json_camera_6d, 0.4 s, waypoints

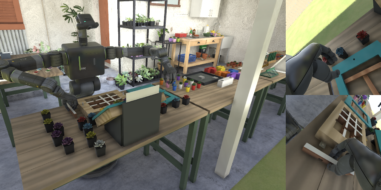R -476 91 1213, -3 91 41, 80 -23 56, 12, tips 15 31 125, 24 58 126, 7 58 126, -10 40 66, -21 39 59. L 186 -99 1353, -3 91 41, -61 -34 71, 25, tips 15 -27 124, 24 -66 125, 7 -67 125, -10 -40 66, -22 -39 60. Base. Camera 627, 3 -91 -41
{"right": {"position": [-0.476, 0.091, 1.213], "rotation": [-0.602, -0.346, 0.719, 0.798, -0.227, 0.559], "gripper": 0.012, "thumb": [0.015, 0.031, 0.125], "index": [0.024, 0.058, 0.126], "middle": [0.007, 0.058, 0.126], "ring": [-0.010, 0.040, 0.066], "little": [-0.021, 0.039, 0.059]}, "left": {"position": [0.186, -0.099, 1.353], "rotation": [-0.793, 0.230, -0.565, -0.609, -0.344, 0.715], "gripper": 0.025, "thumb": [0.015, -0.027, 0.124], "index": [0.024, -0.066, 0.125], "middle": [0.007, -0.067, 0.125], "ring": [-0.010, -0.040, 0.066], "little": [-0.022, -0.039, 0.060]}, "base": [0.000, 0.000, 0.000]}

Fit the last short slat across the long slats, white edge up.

{"right": {"position": [-0.477, 0.083, 1.209], "rotation": [-0.610, -0.343, 0.715, 0.792, -0.236, 0.563], "gripper": 0.000, "thumb": [0.017, 0.053, 0.117], "index": [0.022, 0.047, 0.122], "middle": [0.006, 0.050, 0.122], "ring": [-0.010, 0.040, 0.062], "little": [-0.021, 0.039, 0.056]}, "left": {"position": [0.186, -0.099, 1.353], "rotation": [-0.793, 0.229, -0.565, -0.609, -0.345, 0.715], "gripper": 0.025, "thumb": [0.015, -0.027, 0.124], "index": [0.024, -0.066, 0.125], "middle": [0.006, -0.066, 0.125], "ring": [-0.010, -0.041, 0.065], "little": [-0.021, -0.039, 0.060]}, "base": [0.000, 0.000, -0.001]}
